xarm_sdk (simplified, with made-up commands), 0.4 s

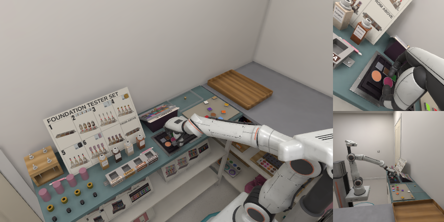R 568 61 17, 10 -11 -99, 99 0 10, 14, tips 24 41 155, 25 90 157, 9 64 89, -14 60 80, -31 60 72. Base. Camera -45 585 930, 60 -46 -66, -61 -79 0
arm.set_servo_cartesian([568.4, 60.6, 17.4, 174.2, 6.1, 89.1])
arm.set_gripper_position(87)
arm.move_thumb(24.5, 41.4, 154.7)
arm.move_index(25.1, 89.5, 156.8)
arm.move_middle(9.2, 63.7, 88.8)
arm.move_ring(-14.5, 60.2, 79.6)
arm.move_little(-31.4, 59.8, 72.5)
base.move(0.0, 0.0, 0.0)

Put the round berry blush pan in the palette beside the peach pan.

arm.set_servo_cartesian([565.7, 63.1, 16.2, 175.1, 5.4, 89.2])
arm.set_gripper_position(0)
arm.move_thumb(25.0, 49.1, 151.5)
arm.move_index(26.5, 82.3, 153.7)
arm.move_middle(9.3, 63.8, 88.7)
arm.move_ring(-14.3, 60.0, 79.5)
arm.move_little(-30.6, 59.2, 72.8)
base.move(-0.1, 0.0, 0.0)
